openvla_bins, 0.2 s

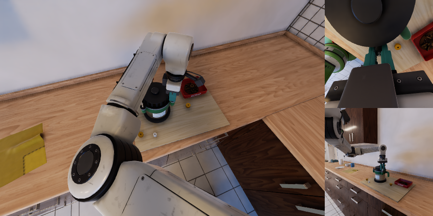R 47 -50 533, 0 52 85, 23 -83 51, 14. Base. Head -14 59. Camera 600, 0 -52 -86

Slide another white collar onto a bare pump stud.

128 128 128 128 128 128 114 128 128 128 128 128
